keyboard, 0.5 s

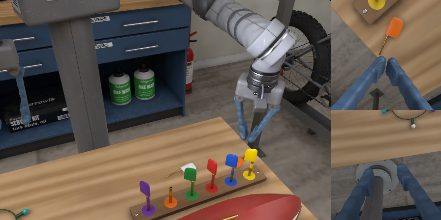R -323 365 480, 0 100 0, -93 0 -38, 40. L 213 483 565, -2 100 1, -90 -2 44, 2. Camera 532, 0 58 81, 100 0 0

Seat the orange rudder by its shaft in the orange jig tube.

L> a2 f11 s10 e6 z4
